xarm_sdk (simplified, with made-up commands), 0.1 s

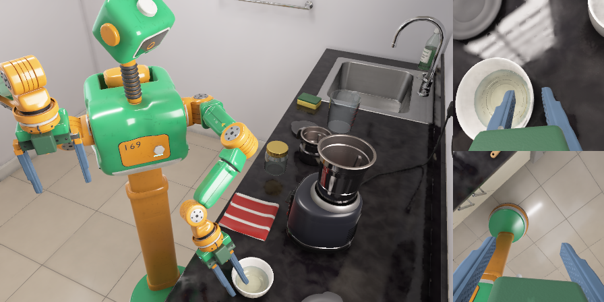R 336 -182 369, 0 0 -100, 0 -100 0, 80. L 480 140 44, 41 34 -85, 32 -92 -21, 32. Camera 939 -59 855, -74 27 -62, 34 94 0
right.set_servo_cartesian([336.3, -182.2, 368.6, -180.0, 0.0, 0.0])
right.set_gripper_position(850)
left.set_servo_cartesian([479.6, 140.0, 43.9, -166.0, -29.3, 12.4])
left.set_gripper_position(344)

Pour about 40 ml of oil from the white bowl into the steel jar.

right.set_servo_cartesian([336.4, -182.3, 368.4, -180.0, 0.0, 0.0])
left.set_servo_cartesian([479.9, 139.9, 43.4, -166.0, -29.2, 12.4])
